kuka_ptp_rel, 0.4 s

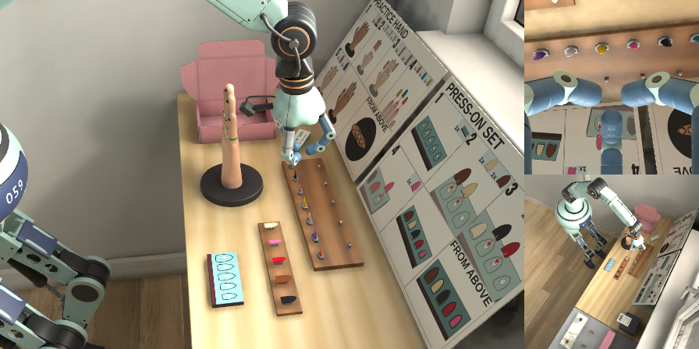R joints -3 41 76 2 48 -66, 605 44 138, 11 4 -99, 37 93 7, 18, tips 0 -17 133, 15 9 133, -14 8 133. Torso joints 228. Camera 586 -786 747, -5 78 -62, 100 8 2

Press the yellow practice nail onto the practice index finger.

PTP_REL {A1 0.21, A2 3.10, A3 -2.48, A4 -0.45, A5 0.45, A6 -2.19}
GRIP(17.6)
